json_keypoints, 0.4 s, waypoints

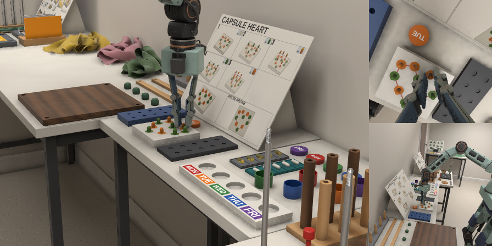R 598 -80 48, 0 -1 -100, 64 -77 1, 16. Base. Camera -197 -1340 535, 51 80 -32, 84 -54 0
{"arm": {"points": [598.2, -79.1, 168.0, 586.8, -66.5, 47.9, 609.6, -93.9, 48.1]}, "base": [0.0, 0.0, 0.000]}

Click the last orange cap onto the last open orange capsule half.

{"arm": {"points": [583.8, -78.1, 209.7, 556.5, -45.8, 89.3, 612.1, -112.5, 90.1]}, "base": [-0.1, 0.0, 0.000]}
